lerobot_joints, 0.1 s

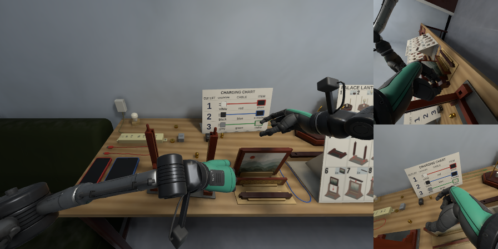R joints 4 70 10 124 68 -54 76, 506 -268 1056, 28 68 -67, 90 -43 -6, 46, tips 15 5 125, 15 88 125, 7 44 74, -10 40 66, -21 39 60. L joints 56 30 -70 131 36 -64 -17, 368 -93 956, 59 -10 -80, 12 99 -4, 7, tips 15 -35 124, 24 -56 126, 6 -57 125, -10 -43 56, -22 -42 51. Torso joints 265. Base. Head 0 30. Camera 136 0 1334, 81 0 -59, 0 -100 0
{"right_j1.pos": 4.4, "right_j2.pos": 70.1, "right_j3.pos": 10.1, "right_j4.pos": 124.1, "right_j5.pos": 67.7, "right_j6.pos": -53.9, "right_j7.pos": 75.9, "right_grip.pos": 48, "right_thumb_x.pos": 14.8, "right_thumb_y.pos": 4.8, "right_thumb_z.pos": 124.5, "right_index_x.pos": 15.2, "right_index_y.pos": 88.3, "right_index_z.pos": 125.4, "right_middle_x.pos": 6.5, "right_middle_y.pos": 43.9, "right_middle_z.pos": 74.4, "right_ring_x.pos": -9.8, "right_ring_y.pos": 40.3, "right_ring_z.pos": 65.7, "right_little_x.pos": -21.1, "right_little_y.pos": 38.9, "right_little_z.pos": 59.7, "left_j1.pos": 56.4, "left_j2.pos": 29.9, "left_j3.pos": -70.4, "left_j4.pos": 130.8, "left_j5.pos": 35.6, "left_j6.pos": -64.5, "left_j7.pos": -17.0, "left_grip.pos": 7, "left_thumb_x.pos": 14.7, "left_thumb_y.pos": -34.7, "left_thumb_z.pos": 123.9, "left_index_x.pos": 23.7, "left_index_y.pos": -56.2, "left_index_z.pos": 125.5, "left_middle_x.pos": 5.9, "left_middle_y.pos": -56.8, "left_middle_z.pos": 125.1, "left_ring_x.pos": -10.4, "left_ring_y.pos": -42.6, "left_ring_z.pos": 55.6, "left_little_x.pos": -21.9, "left_little_y.pos": -41.8, "left_little_z.pos": 50.7, "t1.pos": 264.9, "forward.pos": 0.0, "left.pos": 0.0, "turn_left.pos": 0.0, "pan.pos": 0.0, "tilt.pos": 30.0}

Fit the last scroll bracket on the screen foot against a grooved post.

{"right_j1.pos": 4.4, "right_j2.pos": 70.1, "right_j3.pos": 10.1, "right_j4.pos": 124.1, "right_j5.pos": 67.7, "right_j6.pos": -53.9, "right_j7.pos": 75.9, "right_grip.pos": 48, "right_thumb_x.pos": 14.7, "right_thumb_y.pos": 5.2, "right_thumb_z.pos": 124.6, "right_index_x.pos": 15.3, "right_index_y.pos": 88.5, "right_index_z.pos": 125.4, "right_middle_x.pos": 6.5, "right_middle_y.pos": 43.9, "right_middle_z.pos": 74.5, "right_ring_x.pos": -10.4, "right_ring_y.pos": 40.0, "right_ring_z.pos": 65.5, "right_little_x.pos": -20.9, "right_little_y.pos": 39.3, "right_little_z.pos": 59.5, "left_j1.pos": 53.6, "left_j2.pos": 31.0, "left_j3.pos": -73.3, "left_j4.pos": 126.2, "left_j5.pos": 29.3, "left_j6.pos": -59.5, "left_j7.pos": -18.9, "left_grip.pos": 0, "left_thumb_x.pos": 16.3, "left_thumb_y.pos": -51.8, "left_thumb_z.pos": 117.9, "left_index_x.pos": 21.8, "left_index_y.pos": -46.6, "left_index_z.pos": 122.4, "left_middle_x.pos": 5.4, "left_middle_y.pos": -49.5, "left_middle_z.pos": 121.7, "left_ring_x.pos": -10.6, "left_ring_y.pos": -42.8, "left_ring_z.pos": 55.4, "left_little_x.pos": -21.5, "left_little_y.pos": -41.8, "left_little_z.pos": 50.6, "t1.pos": 265.0, "forward.pos": 0.0, "left.pos": 0.0, "turn_left.pos": 0.0, "pan.pos": -0.1, "tilt.pos": 30.0}
